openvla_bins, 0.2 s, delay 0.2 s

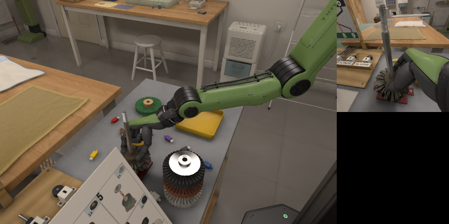R -107 119 668, -33 94 12, -84 -35 41, 22, tips 15 21 124, 16 70 126, 7 45 63, -10 43 56. Camera 594, -1 -78 -63

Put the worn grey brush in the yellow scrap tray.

128 104 108 128 129 128 20 128 131 128 128 126 127 128 128 128 128 128 128
